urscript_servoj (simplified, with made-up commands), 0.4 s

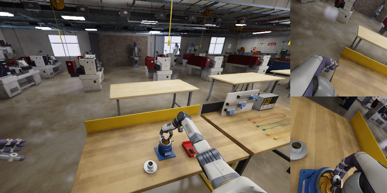R joints 33 43 7 50 65 -81 -70, 566 -555 1014, 0 0 -100, 79 62 0, 22, tips 15 28 124, 24 65 126, 6 64 125, -9 40 66, -21 39 59. L joints 43 18 -3 107 48 -92 60, 612 144 1313, 9 -81 -58, -97 -20 14, 96, tips 15 12 123, 21 -106 124, 4 -106 125, -13 -107 122, -28 -104 102. Torso joints 897. Base. Camera 126 -53 1644, 75 -53 -40, -57 -82 0
right: servoj([0.5812, 0.7523, 0.1223, 0.8694, 1.1279, -1.4119, -1.2274])
right: rq_move(198)
right: set_thumb([0.015, 0.028, 0.124])
right: set_index([0.024, 0.065, 0.126])
right: set_middle([0.006, 0.064, 0.125])
right: set_ring([-0.009, 0.040, 0.066])
right: set_little([-0.021, 0.039, 0.059])
left: servoj([0.7430, 0.3063, -0.0561, 1.8617, 0.8426, -1.6129, 1.0505])
left: rq_move(0)
left: set_thumb([0.015, 0.012, 0.123])
left: set_index([0.021, -0.106, 0.124])
left: set_middle([0.004, -0.106, 0.125])
left: set_ring([-0.013, -0.107, 0.122])
left: set_little([-0.028, -0.104, 0.102])
set_torso([0.897])
set_base([0.000, 0.000, 0.0000])

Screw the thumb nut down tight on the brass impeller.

right: servoj([0.5231, 0.7472, 0.1528, 0.9486, 1.1039, -1.3649, -1.1058])
right: rq_move(241)
right: set_thumb([0.015, 0.034, 0.123])
right: set_index([0.023, 0.060, 0.124])
right: set_middle([0.006, 0.061, 0.125])
right: set_ring([-0.009, 0.040, 0.065])
left: servoj([0.7429, 0.3062, -0.0564, 1.8636, 0.8423, -1.6138, 1.0517])
set_base([0.000, 0.000, 0.0003])
